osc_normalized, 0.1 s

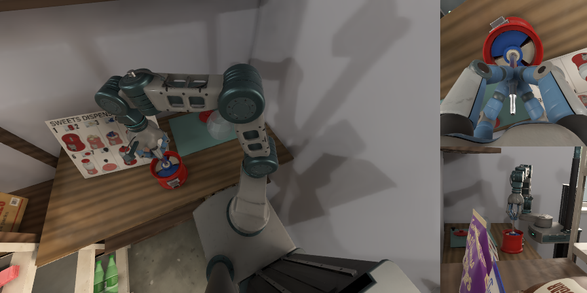R 373 241 222, 1 0 -100, 95 31 1, 7, tips 0 -12 156, 10 0 157, 0 15 156, -16 0 157. Base. Camera 5 134 706, 51 -22 -83, -39 -92 0

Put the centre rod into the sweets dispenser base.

[0.002, 0.002, 0.000, -0.009, 0.005, -0.341, 1.00, 0.000, 0.000, 0.000, 0.000, 0.000, 0.000, 0.000, 0.000, 0.000, 0.000, 0.000, 0.000, 0.000, 0.000, 0.000]
